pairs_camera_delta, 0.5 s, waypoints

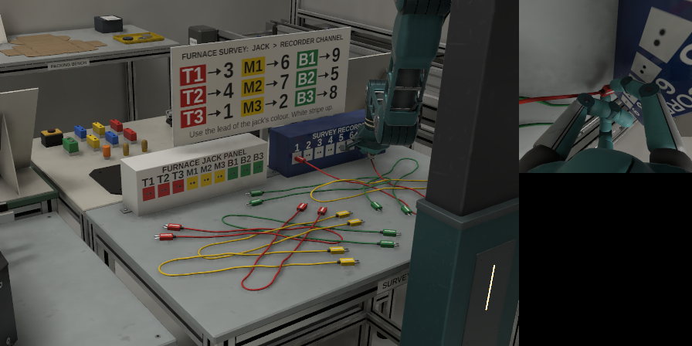R 320 -56 1957, 5 40 91, 10 -91 39, 26, tips 0 30 106, 15 8 150, -14 8 150. Base. Camera 730, 3 -92 -39

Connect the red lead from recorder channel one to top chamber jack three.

position x=+1 y=-20 z=-8 rotation rx=+0.1 ry=+0.0 rz=+0.0 grip=-15 thumb thumb_x=+0 thumb_y=+0 thumb_z=+0 index index_x=-15 index_y=-9 index_z=-9 middle middle_x=+15 middle_y=-9 middle_z=-9 | base forward=+0 left=+0 turn_left=+0.0
